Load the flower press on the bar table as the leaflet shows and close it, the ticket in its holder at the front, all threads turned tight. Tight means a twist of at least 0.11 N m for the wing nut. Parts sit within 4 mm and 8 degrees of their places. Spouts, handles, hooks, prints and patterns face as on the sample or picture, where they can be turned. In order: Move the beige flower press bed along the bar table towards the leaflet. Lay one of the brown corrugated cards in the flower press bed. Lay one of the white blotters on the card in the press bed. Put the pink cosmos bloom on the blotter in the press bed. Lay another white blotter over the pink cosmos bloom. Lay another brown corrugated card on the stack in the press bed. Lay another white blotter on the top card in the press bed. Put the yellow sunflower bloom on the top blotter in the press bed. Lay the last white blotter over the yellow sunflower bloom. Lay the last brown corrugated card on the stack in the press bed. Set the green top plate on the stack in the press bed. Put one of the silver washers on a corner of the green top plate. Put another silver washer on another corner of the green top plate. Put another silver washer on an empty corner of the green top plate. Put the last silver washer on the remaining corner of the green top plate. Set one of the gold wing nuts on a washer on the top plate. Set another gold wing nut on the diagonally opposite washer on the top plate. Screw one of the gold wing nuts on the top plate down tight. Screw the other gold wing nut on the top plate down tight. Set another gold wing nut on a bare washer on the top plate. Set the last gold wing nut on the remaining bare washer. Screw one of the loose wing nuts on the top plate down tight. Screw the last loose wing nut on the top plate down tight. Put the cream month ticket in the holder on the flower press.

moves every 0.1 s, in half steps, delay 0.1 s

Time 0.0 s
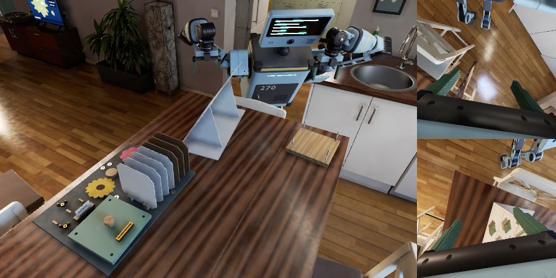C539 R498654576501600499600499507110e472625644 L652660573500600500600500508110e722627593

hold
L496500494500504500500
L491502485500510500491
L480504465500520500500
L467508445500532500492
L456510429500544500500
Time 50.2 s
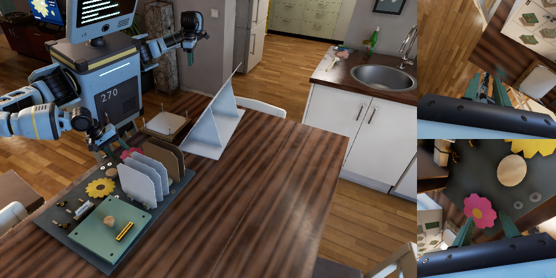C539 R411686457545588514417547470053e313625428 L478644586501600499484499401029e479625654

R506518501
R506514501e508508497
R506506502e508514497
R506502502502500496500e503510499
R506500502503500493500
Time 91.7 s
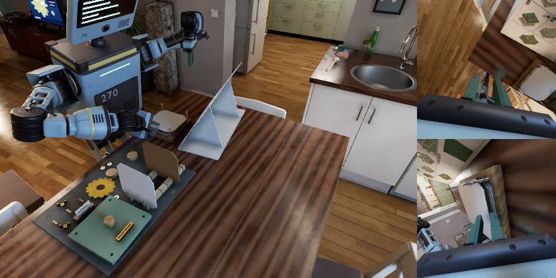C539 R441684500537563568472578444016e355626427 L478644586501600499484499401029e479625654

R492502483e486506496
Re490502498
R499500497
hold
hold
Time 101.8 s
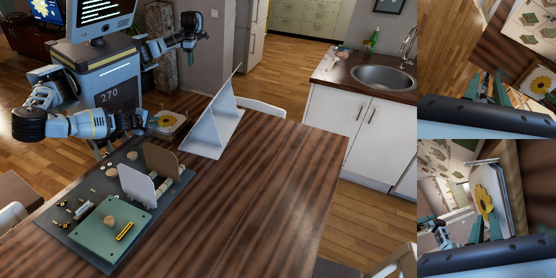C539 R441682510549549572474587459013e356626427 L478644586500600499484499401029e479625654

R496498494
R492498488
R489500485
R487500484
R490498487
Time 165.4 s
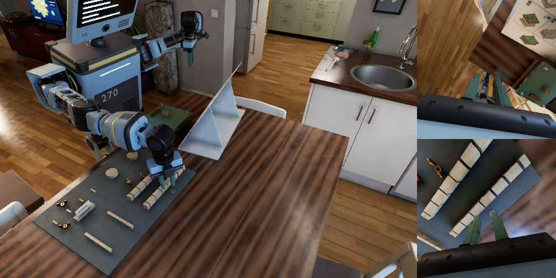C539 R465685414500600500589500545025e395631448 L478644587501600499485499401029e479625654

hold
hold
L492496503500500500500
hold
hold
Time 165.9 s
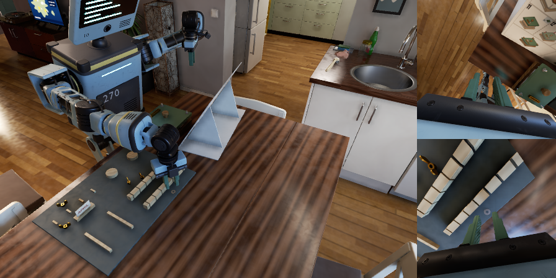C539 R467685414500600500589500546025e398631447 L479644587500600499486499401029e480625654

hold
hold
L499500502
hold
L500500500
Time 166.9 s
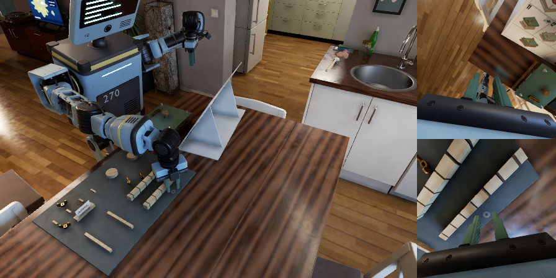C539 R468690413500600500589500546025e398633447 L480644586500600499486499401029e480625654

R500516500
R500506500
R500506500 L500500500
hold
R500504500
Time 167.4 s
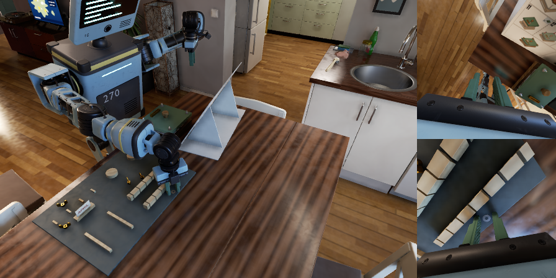C539 R468694413500600500589500546025e398635446 L480644586500600499486499401029e480625654

R500504500500500500497
hold
R502504501500500500497
hold
R502504501500500500497
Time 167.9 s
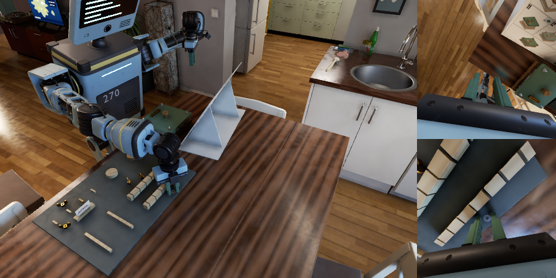C539 R468694413500600499589500546019e398635446 L480644586500600499486499401029e480625654

hold
R500504500500500500497
hold
R500504500500500500497
hold
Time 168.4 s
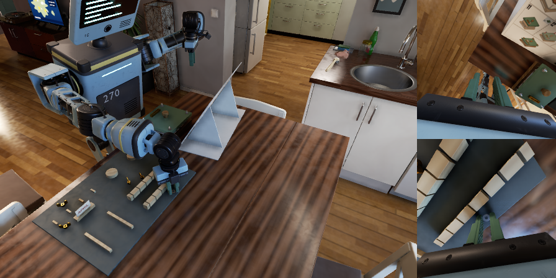C539 R468694413500600499589500546015e398635446 L480644586500600499486499401029e480625654

hold
R500490500
R499474502
R495450511
R490438524
R479448543
R473466558
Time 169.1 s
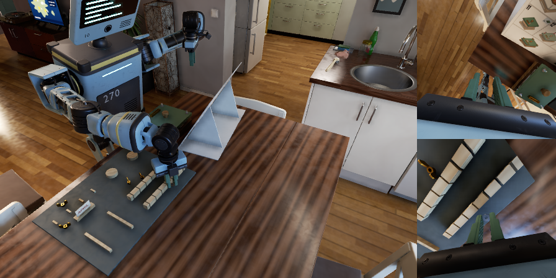C539 R467684416500600499589500546015e394629443 L480644586500600499486499401029e480625654

R465480572
R462486584
R459490591
R457490595
R457490595e470478489
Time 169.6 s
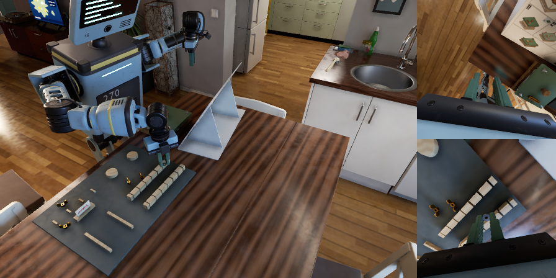C539 R458678436501600499589500546015e380623434 L480644586500600499486499401029e480625654

R458490593e478476495
R458490593
R457492595
R458490593
R458490593
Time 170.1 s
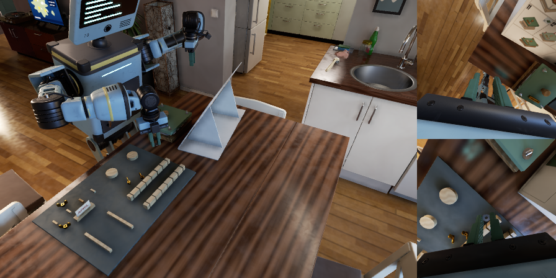C539 R446675462501600499589500546015e374617432 L480644586500600499486499401029e480625654

R458490593
R458490593e515476515
R458490593e520472519
R458490593e525476524
R460490587e528478527
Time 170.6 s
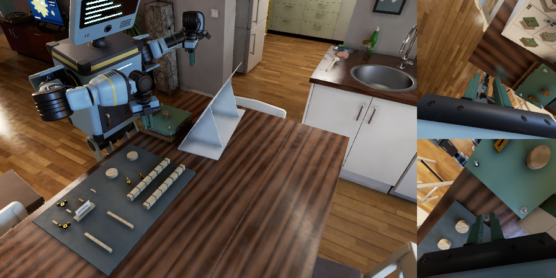C539 R435672488501600499589500546015e377612436 L480644586500600500486500401029e480626654

R463490582e529478530
R471496564e527484524
R482496542
R491498522
hold
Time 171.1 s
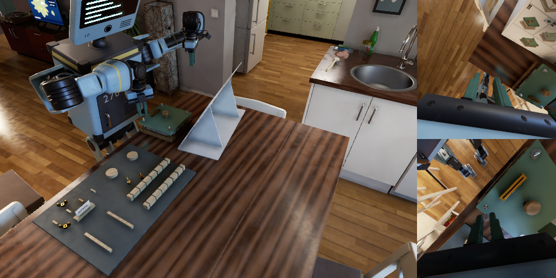C539 R426671508500600500589500546015e384607442 L480645586500600500486500401029e480626654

hold
hold
R500500500
R500502500
R499512502
R497522503
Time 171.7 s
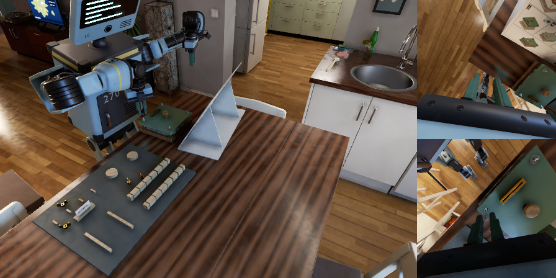C539 R425670509501600500589500546015e385606443 L480644586500600499486499401029e480626654

R497526503
R499522502
R500516500
R500512500
R500514500
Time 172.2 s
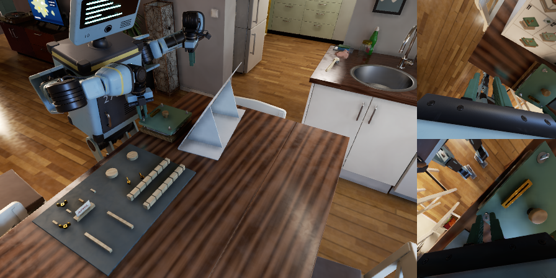C539 R425676509500600500589500546015e386609443 L480644586500600499486499401029e480626654

R500516500
R500514500
R500512500500500500510
R500508500
hold
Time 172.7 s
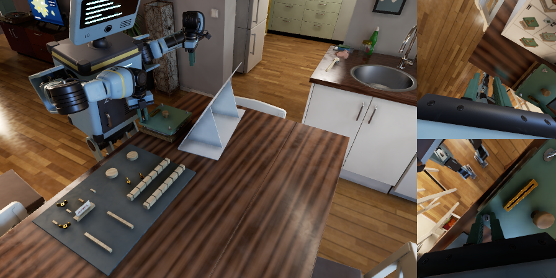C539 R425680509500600500589500546022e387611442 L480644586500600499486499401029e480626654

hold
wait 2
R500486500
R501470498
R500450489
R499440476e467472490
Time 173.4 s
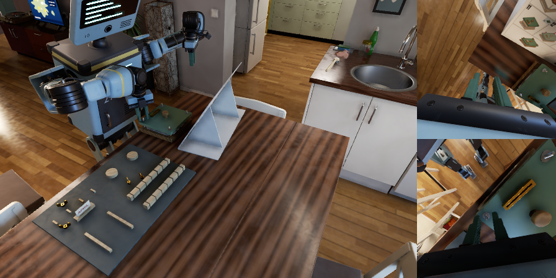C539 R425677509501600500589499546025e386610442 L480644586500600499486499401029e480626654

R500458450500498500500e455484479
R499486426
R501512407
R501522396500498500497
R500526393
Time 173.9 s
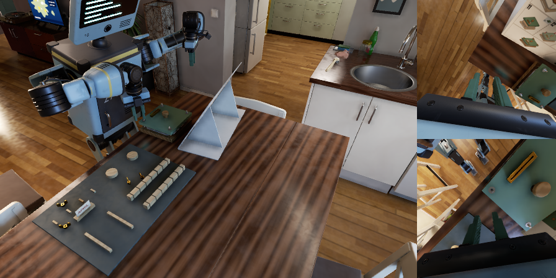C539 R425669493501600500588499547025e373610435 L480644586500600499486499401029e480625654

R500526393500496500500e438530467
R500526393e441524475
R502526394
R502526394498498499500
R500530393
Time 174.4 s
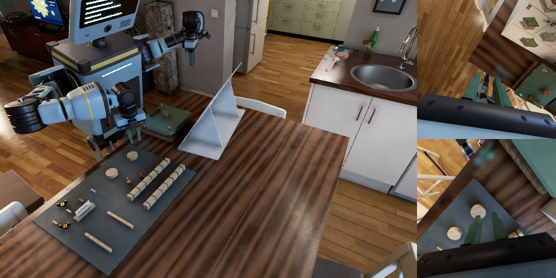C539 R425676463501600500587499549022e356618426 L480644586500600499486499401029e480625654

R500528393498498499500
R501526396498498499497
R501524400500498500500
R502522409500498500500e488508497
R500518433
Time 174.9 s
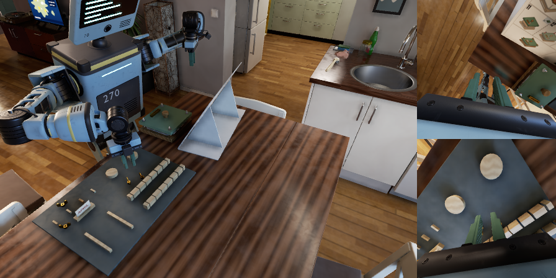C539 R425684434500600500586500551019e348626423 L480644586500600499486499401029e480625654

R500510459497498501500
R499504482
R500500496
R500500500
hold
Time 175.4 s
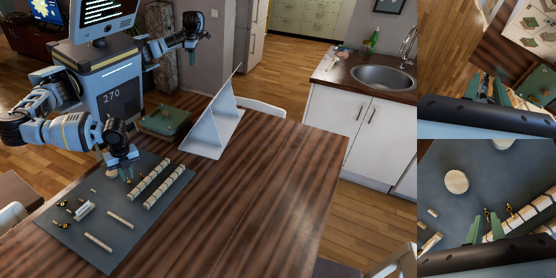C539 R425687424500600499586501552019e347626423 L480644586500600499486499401029e480625654

R502502501
R501508503
R501516503501502498500
R499524502
R500526500
R500520500
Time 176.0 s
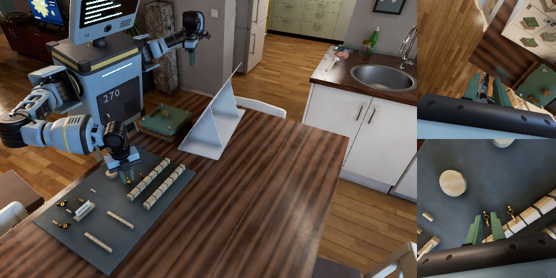C539 R425691424500600500586500551019e347628423 L480644586500600499486499401029e480625654

R500514500
hold
R500502500
R500500500500500500497
hold
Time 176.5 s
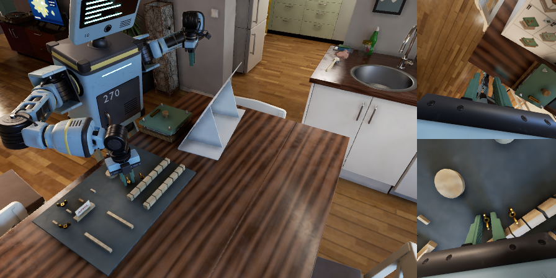C539 R425693424501600500586500551019e347629423 L480644586500600499486499401029e480625654

R500500500500500500497
hold
R500498500500500500497
hold
R500500500500500500497
hold
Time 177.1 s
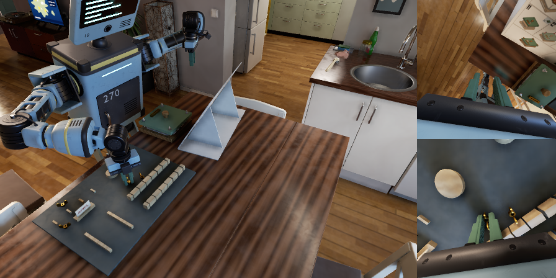C539 R425693424500600500586500551011e347629423 L480644586500600499486499401029e480625654

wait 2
R500486500
R501470503
R507448514500502500500
R513436530500506500500
R527440555500518500500
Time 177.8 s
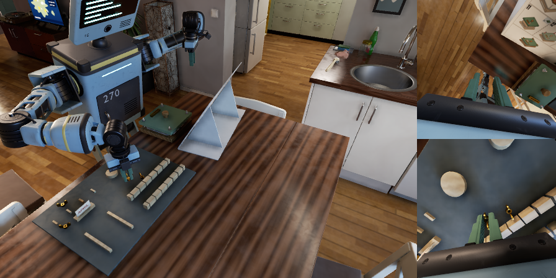C539 R425687425500600500586500550011e347627423 L480644586500600499486500401029e480625654

R538454575500528500500e545466513
R543466588500532500500e556468517
R545474593500534500500e561476520
R545478593500536500500e565474526
R545480593502538501500e568474529
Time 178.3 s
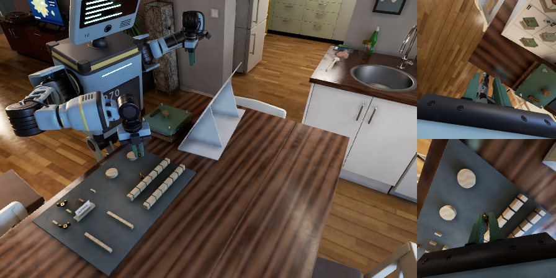C539 R435674446501600499596499528011e360619427 L480644586500600499486499401029e480625654

R547480594500538500500e568474534
R546488596500538500500e570480539
R548486597501536498500e568480544
R548490597501536498500e568482549
R546498596502534501500e570486554
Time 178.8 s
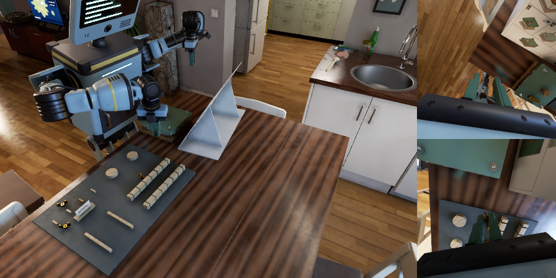C539 R448670472501600499600499492011e379612437 L480644586500600499486499401029e480625654

R546496596500530500500
R546496596501530498500
R545500598501530498500
R546500596500528500500
R547500594500526500500
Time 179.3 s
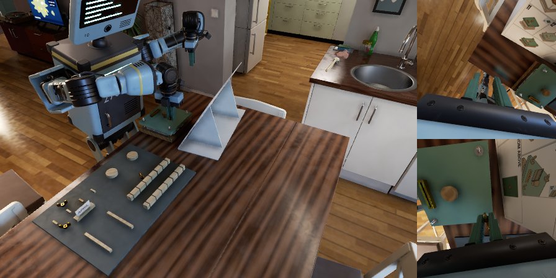C539 R461669499501600500593499463011e398609454 L480644586500600500486500401029e480625654

R544502591501524498500
R539504582501522498500
R528502557500516500500
R516502533500510500500
R509500515501506498500
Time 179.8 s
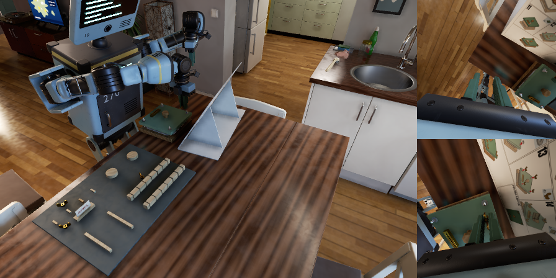C539 R472670521500600499583499444011e411610474 L480644587500600499486500401029e480625654

R503500503
hold
hold
R503510503e502498505
R506520507
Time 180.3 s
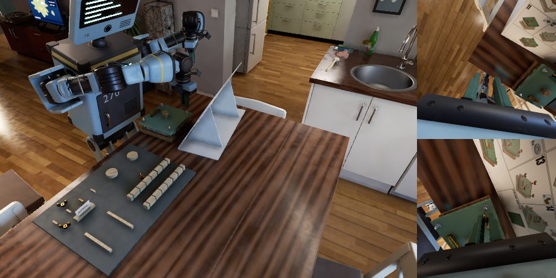C539 R473670523501600500581499442011e412611475 L480644586500600499486499401029e480625654

R506524507
R503524503
R500518500
R500512500
R500508500
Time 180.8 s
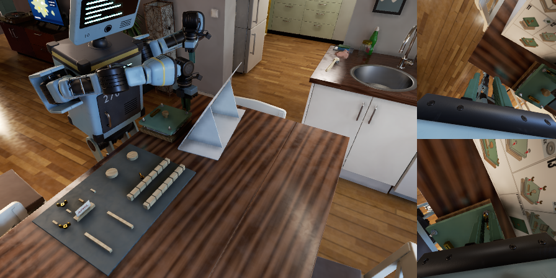C539 R474675525501600500581499442011e413613477 L480644586500600499486499401029e480625654

R500508500
R500510500
R500510500
R500508500
R500506500
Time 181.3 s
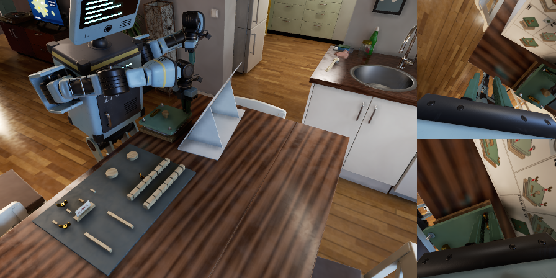C539 R474678525501600500581499442011e413614476 L480644586500600499486499401029e480625654

hold
hold
R500502500500500500509 L499500497500484500500
R500500500 L497502497500466500500
R500488500 L496502494500448500500
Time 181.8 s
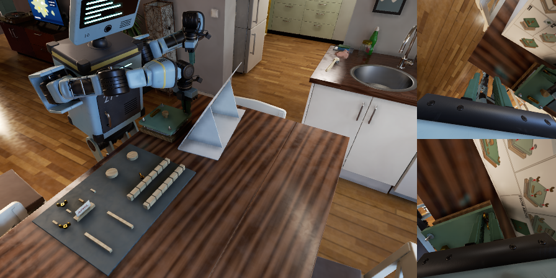C539 R474679525501600500581499442018e413614476 L480644586500600499490499400029e480625654

R498470499 L492502492500434500500
R494450493 L492504492500428500500
R488438482 L492504492502426501500
R473446462500502500500 L491504490502424501500e502490494
R455466444500506500500 L491504490500424500500e500488496
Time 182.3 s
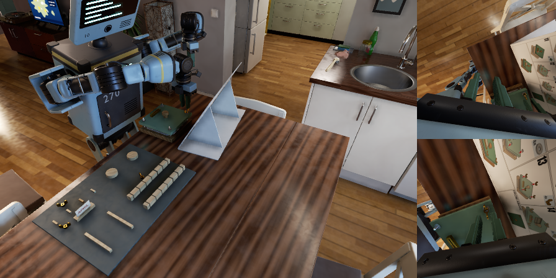C539 R473669523501600500581499442020e411609475 L478645584501600500549500413029e481624652

R444486428500508500500 L491502490500424500500e500488496
R436500420499506502500 L492502492500424500500
R435506418499506502500 L492502492500424500500
R435506418500508500500e432494425 L493504491500424500500
R435506418502508501500e428496430 L493504491500424500500
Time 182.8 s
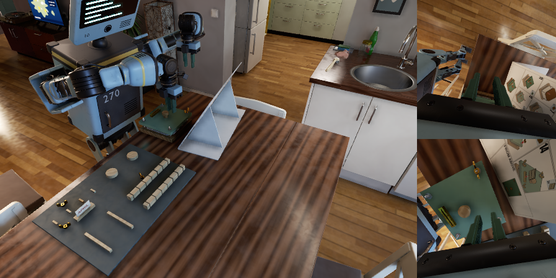C539 R458665503501600499578499437020e397605455 L476646582501600501594500467029e481622651

R435506418501506503500e425502435 L492502492500428500500
R433508417499506502500e423506441 L492502492500442500500
R434506420500508500500 L495500496500460500500
R434510420499508502500 L498502499499478502500
R435510418499506502500
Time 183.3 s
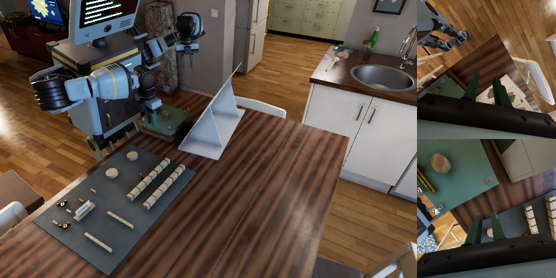C539 R439667481501600500573499432020e375606437 L474647580501600501597499525029e481620650

R437512419500506500500
R437514419500506500500e410522466
R435516418499508502500e411518475
R435514418499508502500
R436516420499506502500
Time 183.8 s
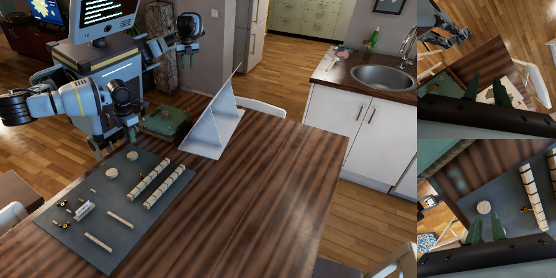C539 R421670458501600500568499427020e350612427 L474647580500600501596500528029e481620650

R436520420499506502500
R436520420500506500500
R437520419500506500500
R437522419500506500500e426530505
R436522420499506502500
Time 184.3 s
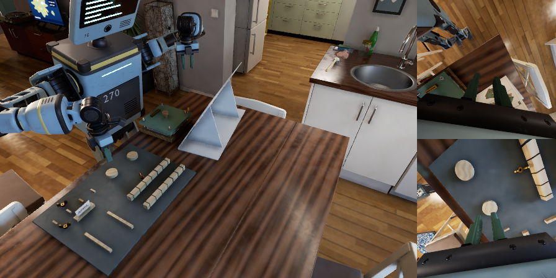C539 R403675436501600500564500423020e326622424 L474647580500600501596500528029e481620650

R436522420497508501500
R437524419498508499500
R437524419500506500500
R438524421499506502500
R443522425499506502500
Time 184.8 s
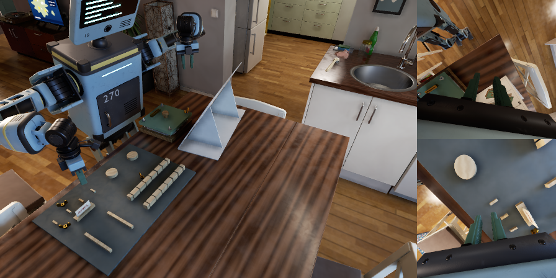C539 R385682413500600500559500419020e309631427 L474647580500600501596500528029e481620650

R448520434500506500500
R460514450
R476508470498502499500
R490504487
hold
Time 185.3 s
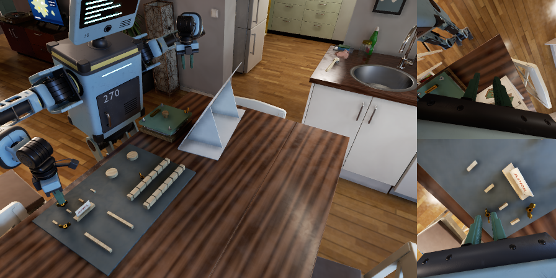C539 R373686398500600500556500417020e302635430 L474647580500600501596500528029e481620650

hold
hold
R502506501500502500500
R502516501
R502524501
R502526501
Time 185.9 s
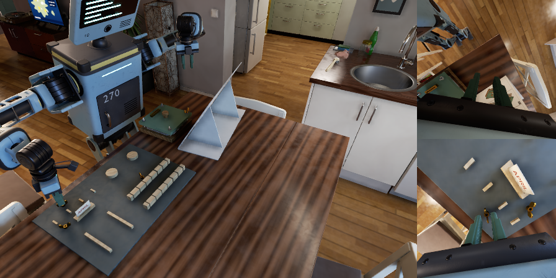C539 R373688397500600499555499416020e302635430 L474647580500600501596500528029e481620650

R500520500
R500512500
R500506500
hold
hold
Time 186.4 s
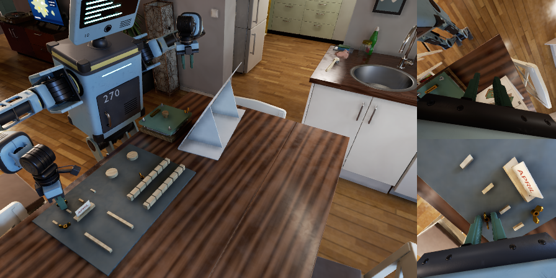C539 R373693397500600499555499416020e302636430 L474647580500600501596500528029e481620650

R500500500500500500497
hold
R500500500500500500497
hold
R500500500500500500497
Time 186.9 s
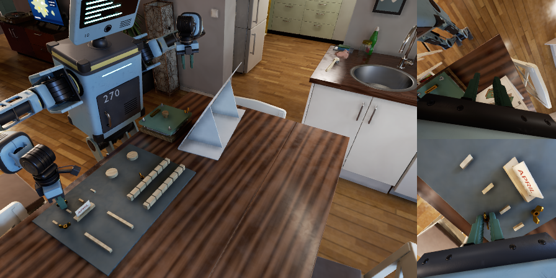C539 R373693397500600499555499416014e302636430 L474647580500600501596500528029e481620650

hold
R500500500500500500497
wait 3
R500486500 L500504489500488500500
R501470503 L501510478500474500500
R506452511500496500500 L499518461500456500500
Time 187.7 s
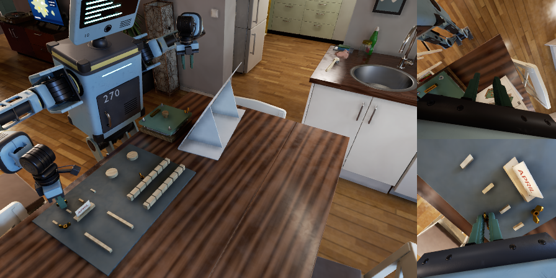C539 R373692398500600499555499416011e302636430 L474647579500600501595500531029e481620649

R513442525500488500500 L499522445500438500500
R521450544500464500500 L501526437500426500500
R527466559499438502500 L502528434500422500500e517478444
R534482573499428502500e514482493 L502528434500422500500
R538490579502426501500 L500526435501422498500
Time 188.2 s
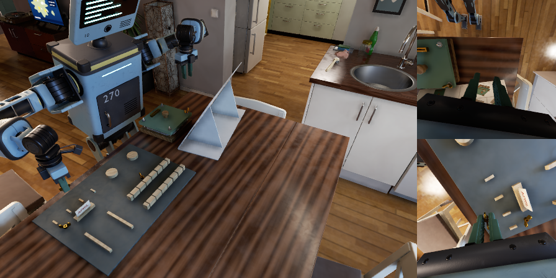C539 R377679407500600499575499434011e303634430 L475653564500600501562499579029e486616637

R539490582502426501500 L500528435501422498500
R538494584502426501500 L500528435498422499500
R538494584501426498500 L502528435498422499500
R538492584501426498500 L502530435498422499500
R539492582502426501500e549470488 L500528435498422499500e503490438
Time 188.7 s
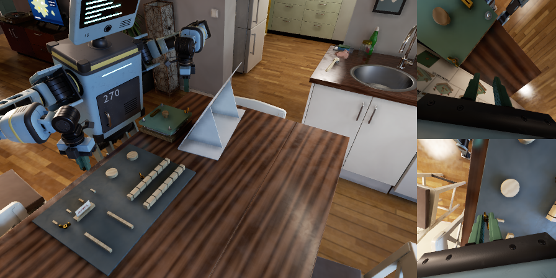C539 R388677429500600499600500499011e311629427 L475661546500600502492498600029e490613620

R539492582502426501500e556464491 L500528435500424500500e500488439
R539492582500426500500 L501526437500426500500
R538492584500426500500 L501524442498430499500
R538492584502426501500 L502520455498446499500
R538492584502426501500e576468500 L501512472498466499500
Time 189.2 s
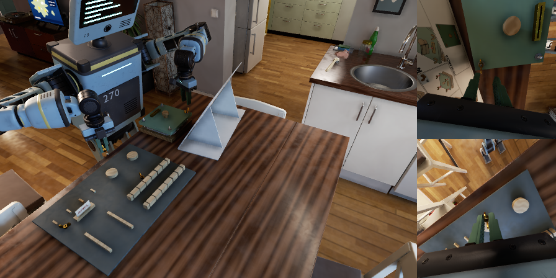C539 R399675452500600499576501565011e327621424 L475669529500600501429499570029e490611603

R538492584503426499500e578470505 L501506487500484500500
R538492584501426498500e586472513 L499500497500496500500
R539492582500428500500
R539492582500428500500
R538492584502426501500
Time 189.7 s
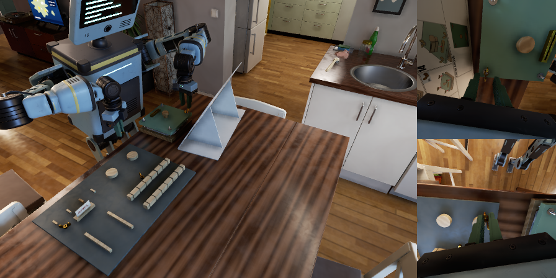C539 R410673476500600499515501599011e350612426 L475670525500600501419499558029e489611599

R538492584502426501500e589484531
R539494582501426498500e587484540
R539492582501426498500e586492543
R537492577502432501500e579498545
R532494568500440500500e568498544
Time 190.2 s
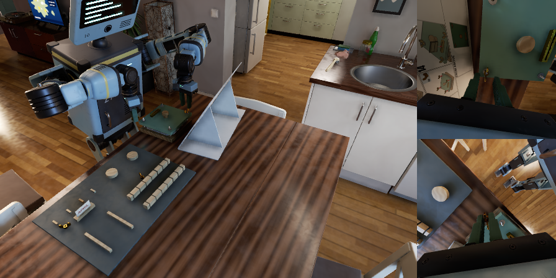C539 R421671499500600500446500584011e376609436 L475670525500600501419499558029e490611599

R521496548501458498500 L500502500
R512498527501474498500
R506498511500488500500
hold
hold
